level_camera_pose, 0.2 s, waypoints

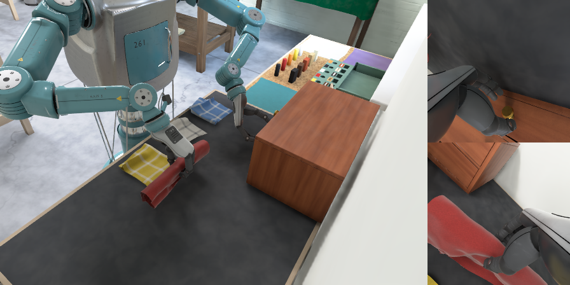R -54 605 564, 0 100 0, 81 0 -58, 23, tips 14 21 125, 20 59 126, 4 60 127. L 204 623 770, 89 27 -37, 46 -62 64, 50, tips 15 -14 124, 21 -79 125, 4 -80 125. Base. Camera 687, 4 67 74, 100 -6 0
R487651391500600500581500442023t500500500i500500500m500500500 L551656443589527463546438564050t500500500i500500500m500500500 B500500500

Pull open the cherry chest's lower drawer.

R487651391500600500581500442009t502526493i500486495m501491496 L554656441589527462546439564050
